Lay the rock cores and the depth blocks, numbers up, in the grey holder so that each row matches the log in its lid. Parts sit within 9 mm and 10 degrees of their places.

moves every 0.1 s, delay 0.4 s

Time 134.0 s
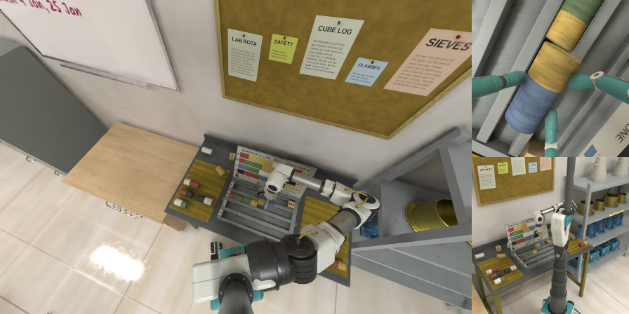C559 R548774333499600498534502594046t500463699i522514698m478514698e627682299 E490559

R500509498
R500518497e501502498
R500523497500501501500e499504498
R499525498e499505499
R498523498
R498519498
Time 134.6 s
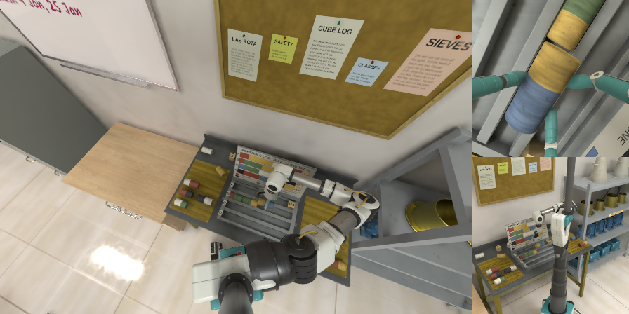C559 R548775332499600497534503594046t500463699i522514698m478514698e627683299 E490559

R497515499
R496510499
R496506500
R496502500
hold
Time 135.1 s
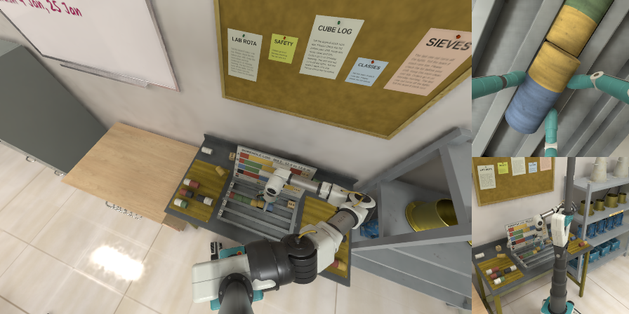C559 R548786332498600497535504594046t500463699i522514698m478514698e626686299 E490559

R498498499
hold
R499498499
hold
hold
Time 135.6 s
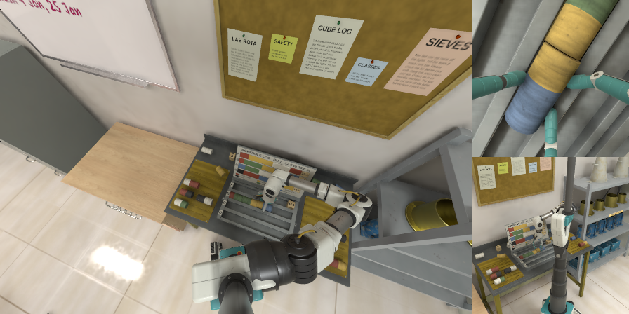C559 R547789332498600497535503594046t500463699i522514698m478514698e624688300 E490559

R498499498t500512498i497493499m502493499
Rt500499500i499500500m500500501
Ri501500500m499500500
R498499498t500499500i502500500m498501500
Rt500499500i503501500m498501500
R499498498t500497500i503502500m497501500
R500492498t500492500i512507501m486507501
R500484499i513507501m485507501
R500470500t500497500m490505500
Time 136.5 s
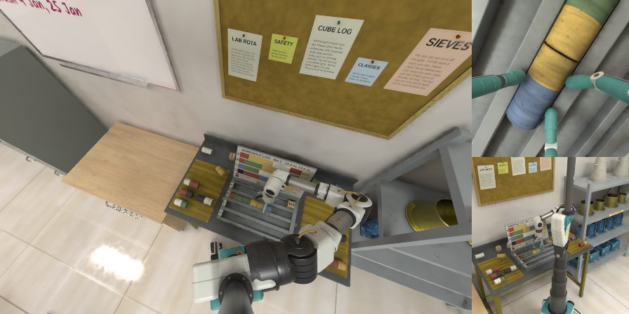C559 R547789332498600497535503594049t500461699i523514698m477514698e625688300 E490559

R500460501t500501500m497502500
R504458500500504499500t500502500
R510463499500509499500i501500500
R520473497500518499500
R529481496500526499500
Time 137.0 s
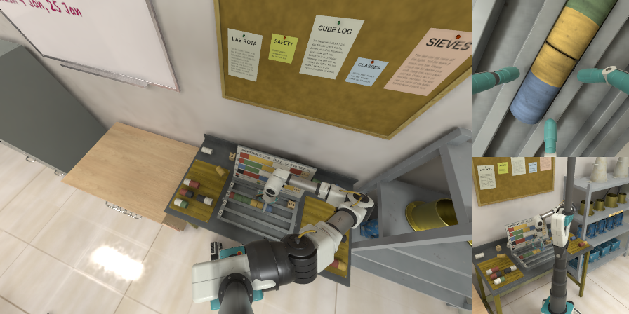C559 R547784332498600497535503594075t500454699i536522699m462522699e626686300 E490559

R537490495500533498500
R541495495501536498500
R543498495501538498500
R543499495501538498500
R544499494501539498500
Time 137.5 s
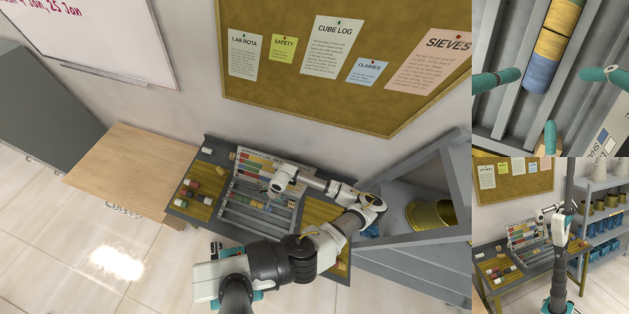C559 R555770332499600497556503583075t500455699i538522699m462522699e633675292 E490559

R543500494502539498500
R543500494502539499500
R543501494502538499500
R544501495502538499500
R543501495502539499500
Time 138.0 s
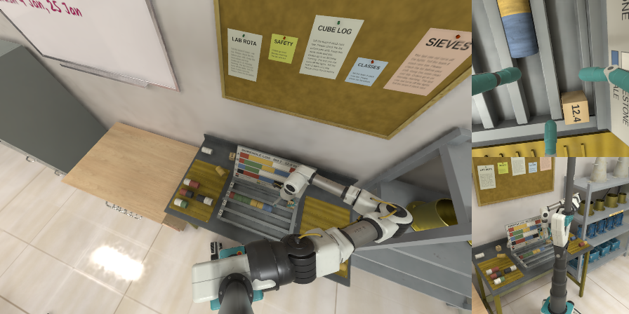C559 R572770330500600499589500545075t500455699i538522699m462522699e638665282 E490559

R543501495503539499500
R544501495503539499500
R544502496503538499500e501482481
R544502498503538500500e501485481
R544502499503539500500
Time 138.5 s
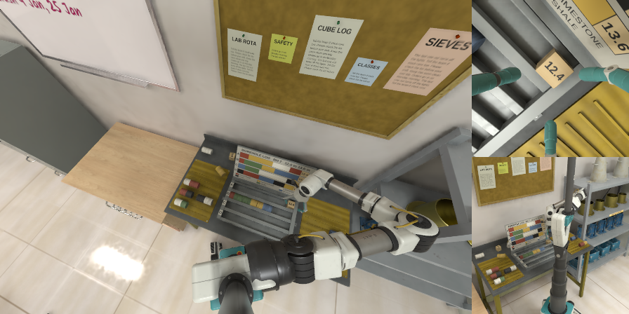C559 R591770329502600501599499488075t500455699i538522699m462522699e641653271 E490559

R545502499503539500500
R546502500503539500500
R546503503503538500500
R548503508503538500500
R550504514504538500500
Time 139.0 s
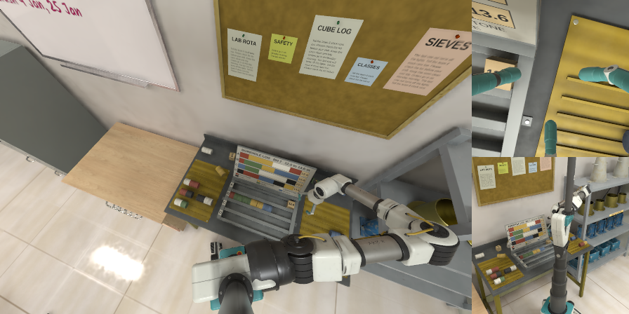C559 R610772328503600503577500436075t500455699i538522699m462522699e641645263 E490559

R552505518504539501500
R553505522504539501500
R554505526504538501500
R555505529504538501500
R556506531504538501500
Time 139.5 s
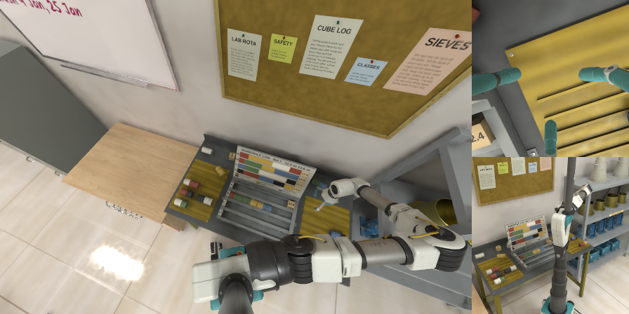C559 R633774332505600505523504403075t500455699i538522699m462522699e641643261 E490559

R556506533505538501500
R553506532505536500500
R548505530504532500500
R536503523503525500500
R525502517502517500500
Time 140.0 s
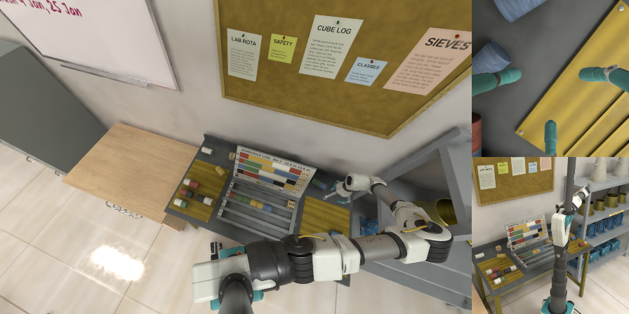C559 R655777343506600507471508405075t500455699i538522699m462522699e641649266 E490559

R513500508502509499500
R505499503501504499500
hold
hold
hold
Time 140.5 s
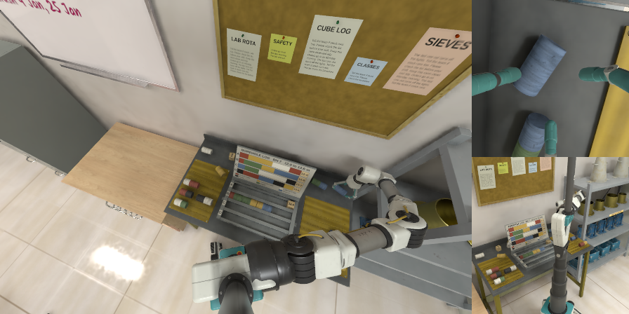C559 R675779355508599508432512428075t500455699i538522699m462522699e639662276 E490559

hold
hold
R499497498
R499496497
hold
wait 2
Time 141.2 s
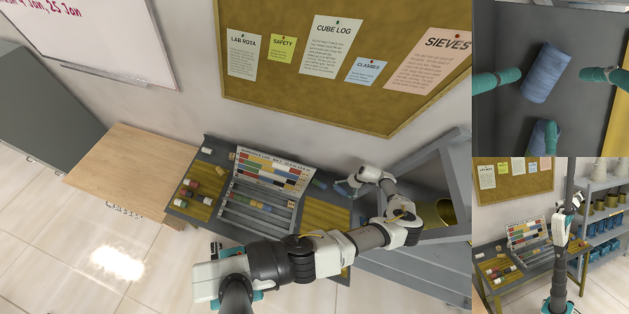C559 R676780356509599509430512429075t500455699i538522699m462522699e639662276 E490559

hold
R499505500
R499512501
R500522501
R502528502
R501529501
